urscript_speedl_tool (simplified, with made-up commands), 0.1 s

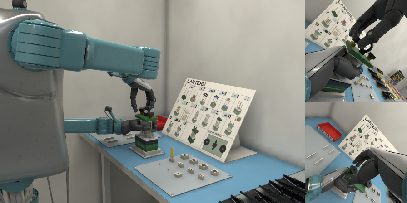R -43 283 1186, 0 100 0, 85 0 53, 41, tips 15 19 125, 24 75 125, 7 75 125. L -6 353 1124, 60 1 -80, -80 2 -60, 9, tips 20 -38 122, 24 -69 124, 6 -55 123. Base. Camera 455, 0 21 98, 100 -1 0

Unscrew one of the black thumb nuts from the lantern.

right: speedl(in_tool([0.000, 0.000, 0.000, 0.00, 0.00, 0.00]), a=5)
right: rq_move(146)
right: set_thumb([0.000, 0.000, 0.000])
right: set_index([0.000, 0.000, 0.000])
right: set_middle([0.000, 0.000, 0.000])
left: speedl(in_tool([0.000, 0.000, 0.000, 0.00, 0.00, 0.00]), a=5)
left: rq_move(255)
left: set_thumb([0.000, 0.000, 0.000])
left: set_index([0.000, 0.000, 0.000])
left: set_middle([0.000, 0.000, 0.000])
set_base([0.000, 0.000, 0.00])
